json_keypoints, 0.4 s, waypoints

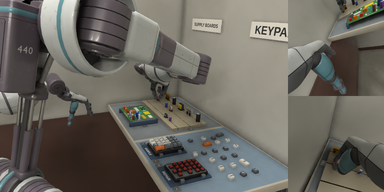R 836 99 44, 16 18 -97, 76 -65 0, 0, tips 22 44 153, 25 70 155, 9 55 79. L 425 338 -14, 5 2 -100, -100 2 -5, 119, tips 21 14 152, 30 -130 154, 6 -130 154. Base. Camera -409 -621 528, 79 52 -32, 56 -83 2
{"right": {"points": [816.8, 77.1, 160.8, 828.4, 105.7, 44.4, 843.5, 92.6, 44.4], "thumb": [21.6, 44.1, 152.6], "index": [25.1, 70.4, 154.7], "middle": [9.0, 54.9, 78.9]}, "left": {"points": [419.1, 336.4, 106.0, 355.8, 339.9, -17.4, 494.6, 337.0, -10.3], "thumb": [21.4, 13.5, 151.9], "index": [30.0, -129.6, 153.6], "middle": [5.8, -130.1, 154.5]}, "base": [0.0, 0.0, 0.000]}

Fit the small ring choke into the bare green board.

{"right": {"points": [743.9, 80.6, 200.4, 755.2, 109.3, 84.0, 770.2, 96.1, 83.9], "thumb": [22.5, 52.1, 150.7], "index": [25.5, 62.0, 151.9], "middle": [9.0, 55.0, 78.9]}, "left": {"points": [418.9, 336.4, 106.4, 355.7, 339.9, -17.0, 494.5, 337.1, -9.8]}}
